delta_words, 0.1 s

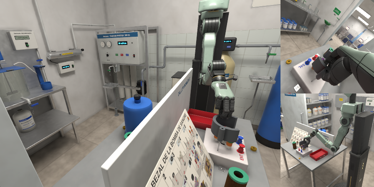R 407 389 615, -6 99 -14, -18 -15 -97, 26, tips 19 34 148, 31 78 150, 8 79 150, -13 52 68. Base. Camera 576, -2 38 92, 100 5 0

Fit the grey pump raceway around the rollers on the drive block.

R down 4 tipaway 0 close 15t506540484i497477491m499482491r500500500
